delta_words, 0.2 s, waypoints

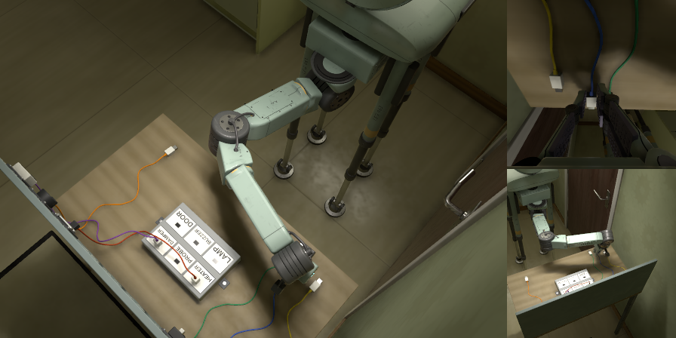R 160 1209 316, 20 95 23, -75 0 66, 17. Camera 1250, 3 90 44, 100 -3 0

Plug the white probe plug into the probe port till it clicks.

R left 16 up 30 away 5 tipnear 6 tipleft 5 close 17
